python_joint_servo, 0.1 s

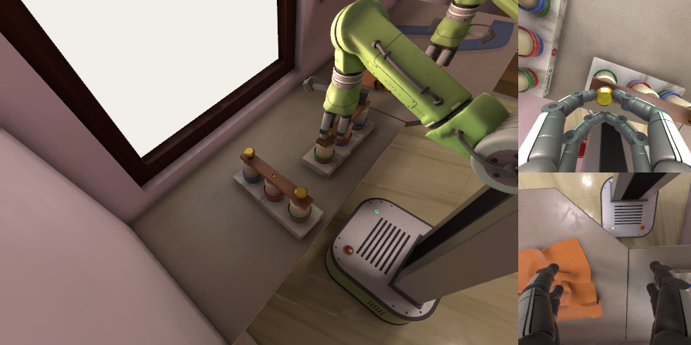R joints 2 -66 57 121 120 148 28, 232 -202 138, 0 0 -100, 0 100 0, 126, tips 18 -74 147, 18 74 147, -18 74 147, -18 -74 147. L joints -7 -61 77 94 124 143 -122, 311 170 133, 0 0 -100, 29 -96 -1, 20, tips 19 17 146, 18 -19 146, -18 -3 146, -18 6 145. Torso joints 761. Base. Camera 111 602 603, 45 -37 -81, -72 -69 -9
right.servo_j([0.031, -1.146, 0.990, 2.120, 2.096, 2.577, 0.494])
right.gripper.move(0.126)
right.move_thumb(0.018, -0.074, 0.147)
right.move_index(0.018, 0.074, 0.147)
right.move_middle(-0.018, 0.074, 0.147)
right.move_ring(-0.018, -0.074, 0.147)
left.servo_j([-0.122, -1.061, 1.341, 1.641, 2.158, 2.494, -2.132])
left.gripper.move(0.020)
left.move_thumb(0.019, 0.017, 0.146)
left.move_index(0.018, -0.019, 0.146)
left.move_middle(-0.018, -0.003, 0.146)
left.move_ring(-0.018, 0.006, 0.145)
torso.move(0.761)
base.move(0.000, 0.000, 0.000)

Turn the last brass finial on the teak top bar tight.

right.servo_j([0.032, -1.146, 0.988, 2.121, 2.097, 2.576, 0.495])
left.servo_j([-0.119, -1.072, 1.352, 1.639, 2.163, 2.489, -2.171])
left.gripper.move(0.005)
left.move_thumb(0.018, -0.015, 0.126)
left.move_index(0.019, 0.028, 0.114)
left.move_middle(-0.018, 0.040, 0.107)
left.move_ring(-0.018, -0.037, 0.109)
